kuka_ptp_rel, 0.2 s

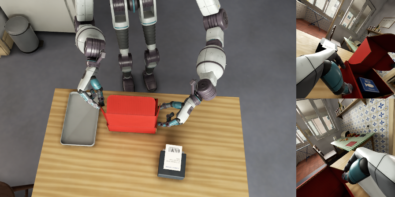R joints 9 11 -1 135 -12 -74 89, 608 -270 201, 72 33 -61, 42 -91 0, 0, tips 21 49 153, 25 69 155, 9 54 81. L joints 34 28 -30 91 88 -46 14, 673 7 76, -22 -87 -43, -97 25 -1, 40, tips 21 -16 153, 21 -99 154, 8 -54 93. Torso joints 540. Camera 1110 -155 1295, -40 9 -91, 20 98 1

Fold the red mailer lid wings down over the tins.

R: PTP_REL {A1 -0.02, A2 -0.05, A3 -0.07, A4 0.00, A5 -0.08, A6 0.00, A7 0.02}
R: SET_middle({middle_x 0.0, middle_y 1.1, middle_z -1.3})
L: GRIP(39.8)
